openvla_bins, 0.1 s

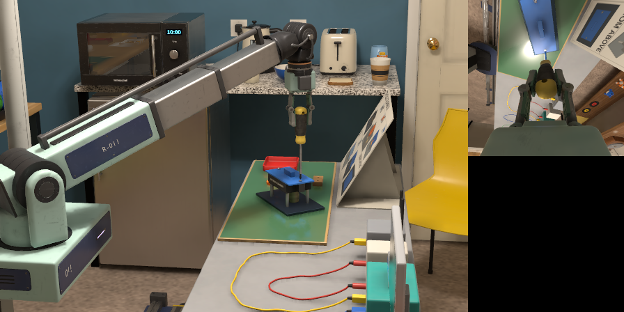R 180 -99 2116, 4 96 29, 97 -11 23, 32. Base. Camera 779, -2 -96 -28

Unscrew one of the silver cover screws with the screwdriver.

128 129 128 127 108 122 0 128 128 128
